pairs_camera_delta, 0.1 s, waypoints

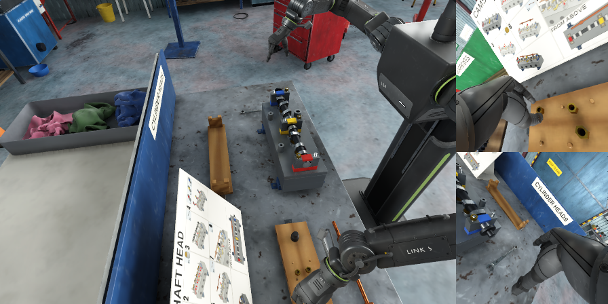R 209 -405 1064, 9 68 73, -93 32 -18, 57, tips 13 -9 104, 13 85 105, 5 36 62, -8 34 55, -18 33 50. L 190 364 635, 4 70 72, 86 -39 33, 12, tips 13 -22 104, 13 -57 105, 5 -36 62, -8 -34 56, -18 -33 50. Base. Camera 773, -9 -68 -73

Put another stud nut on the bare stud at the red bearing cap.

R: position x=+0 y=+0 z=+0 rotation rx=-0.1 ry=+0.0 rz=+0.0 thumb thumb_x=+0 thumb_y=+0 thumb_z=+0 index index_x=+0 index_y=+1 index_z=-1 middle middle_x=+0 middle_y=+0 middle_z=-1 little little_x=+0 little_y=+0 little_z=+0 | L: position x=+0 y=-2 z=+2 rotation rx=+0.1 ry=+0.3 rz=+0.2 grip=-1 thumb thumb_x=+0 thumb_y=+0 thumb_z=+0 index index_x=+0 index_y=+1 index_z=+0 middle middle_x=+0 middle_y=+0 middle_z=+0 ring ring_x=+0 ring_y=+0 ring_z=-1 little little_x=+0 little_y=+0 little_z=+0 | base forward=+0 left=+0 turn_left=+0.0
